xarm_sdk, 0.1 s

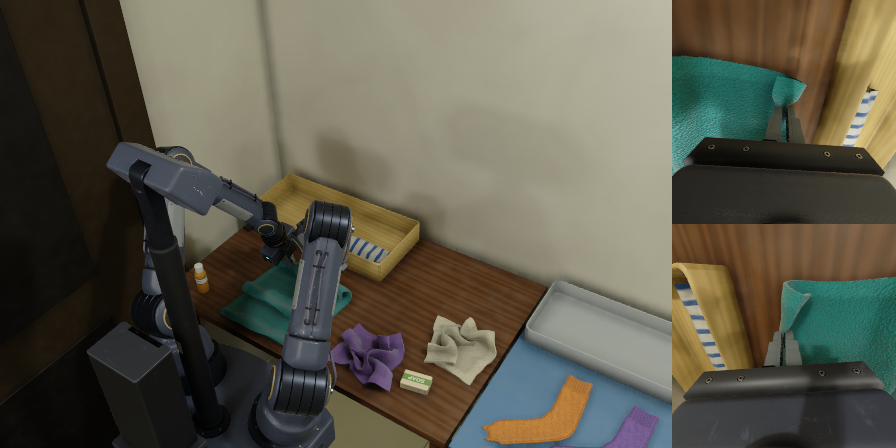R 508 47 46, 34 0 -94, -94 1 -34, 4. L 508 192 45, 34 0 -94, 94 0 34, 6. Base. Camera -607 -828 1376, 62 47 -63, 57 -82 -5
right.set_servo_cartesian([507.7, 47.1, 45.7, -160.3, 0.1, -90.3])
right.set_gripper_position(31)
left.set_servo_cartesian([508.2, 192.3, 44.8, 160.3, -0.3, 89.8])
left.set_gripper_position(49)
base.move(0.0, 0.0, 0.0)

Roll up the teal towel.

right.set_servo_cartesian([504.0, 46.4, 49.5, -154.3, -0.5, -90.3])
right.set_gripper_position(16)
left.set_servo_cartesian([504.9, 192.5, 49.0, 154.3, -0.2, 89.9])
left.set_gripper_position(48)
